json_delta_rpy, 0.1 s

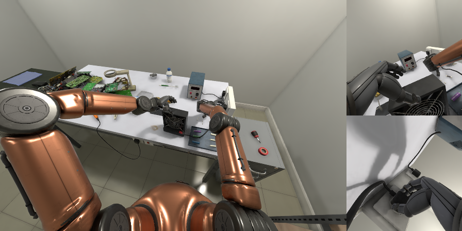R 676 -409 796, -22 -92 -31, 97 -21 -7, 30, tips 13 16 104, 17 59 105, 3 59 105, -10 58 102. L 530 -23 958, 8 -57 -82, -94 24 -26, 66, tips 13 0 105, 17 -78 106, 3 -78 106, -11 -79 102. Camera 60 -3 1411, 67 -3 -74, -4 -100 0

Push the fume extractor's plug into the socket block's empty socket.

{"right": {"position": {"x": 1.1, "y": 2.5, "z": 0.3}, "rotation": {"roll": 0.0, "pitch": 0.0, "yaw": 0.3}, "grip": 0.19}, "left": {"position": {"x": 0.1, "y": 2.6, "z": 0.0}, "rotation": {"roll": 0.0, "pitch": 0.0, "yaw": 0.3}}}
